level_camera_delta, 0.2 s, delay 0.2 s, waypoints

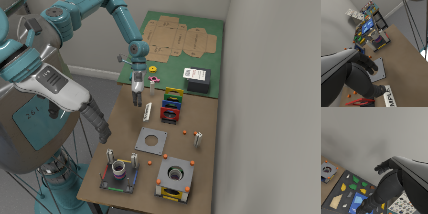R -146 405 298, 0 100 0, 92 0 -38, 96, tips 15 -12 123, 21 106 124, 4 106 125. L -80 859 775, -1 100 0, -8 0 100, 43, tips 15 -18 124, 22 -75 125, 4 -76 125. Base. Camera 997, 2 76 65, 100 -3 0

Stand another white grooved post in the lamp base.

R500500500500500500500 L543514608501500500501t500500500i500500500m500500500 B500500500
